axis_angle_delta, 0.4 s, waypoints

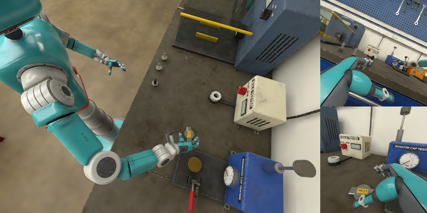R 392 -368 70, 63 49 -60, 70 -69 19, 63, tips 10 -8 81, 14 69 82, 3 70 83, -8 70 80, -19 69 68. L 229 94 44, -16 -99 -3, -95 17 -26, 63, tips 10 8 81, 14 -69 82, 3 -70 83, -8 -70 80, -19 -69 68. Camera 193 -406 676, 23 32 -92, 89 -44 7

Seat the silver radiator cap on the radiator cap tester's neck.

right position: 0.0 0.0 -0.7
left position: -0.1 0.0 -0.8; rotation: -0.49 -0.78 -0.40 0.1
